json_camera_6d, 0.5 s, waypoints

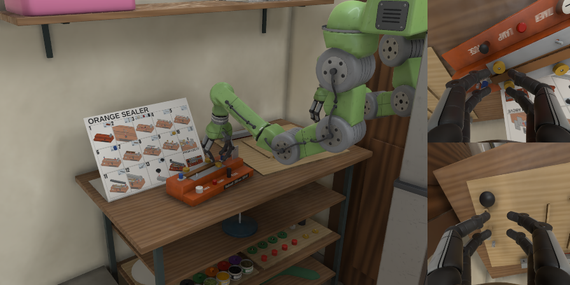R 472 -96 1743, 1 93 38, -93 15 -33, 28, tips 18 -22 146, 18 22 146, -18 22 147, -18 -22 147. L 12 48 1491, -6 83 55, -95 13 -30, 29, tips 19 22 147, 18 -22 147, -18 -22 147, -18 21 146. Base. Camera 716, -1 -92 -38
{"right": {"position": [0.472, -0.096, 1.743], "rotation": [0.362, 0.350, -0.864, -0.932, 0.146, -0.332], "gripper": 0.028, "thumb": [0.018, -0.022, 0.146], "index": [0.018, 0.022, 0.146], "middle": [-0.018, 0.022, 0.147], "ring": [-0.018, -0.022, 0.147]}, "left": {"position": [0.012, 0.048, 1.491], "rotation": [0.321, 0.538, -0.780, -0.945, 0.131, -0.298], "gripper": 0.029, "thumb": [0.019, 0.022, 0.147], "index": [0.018, -0.022, 0.147], "middle": [-0.018, -0.022, 0.147], "ring": [-0.018, 0.021, 0.146]}, "base": [0.000, 0.000, 0.000]}

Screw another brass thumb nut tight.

{"right": {"position": [0.473, -0.096, 1.742], "rotation": [0.362, 0.351, -0.864, -0.932, 0.145, -0.332], "gripper": 0.029, "thumb": [0.018, -0.022, 0.145], "index": [0.018, 0.022, 0.146], "middle": [-0.018, 0.023, 0.147], "ring": [-0.018, -0.022, 0.147]}, "left": {"position": [0.009, 0.052, 1.490], "rotation": [0.491, 0.543, -0.681, -0.864, 0.200, -0.462], "gripper": 0.028, "thumb": [0.019, 0.022, 0.147], "index": [0.018, -0.022, 0.147], "middle": [-0.018, -0.022, 0.147], "ring": [-0.018, 0.022, 0.147]}, "base": [0.000, 0.000, -0.001]}
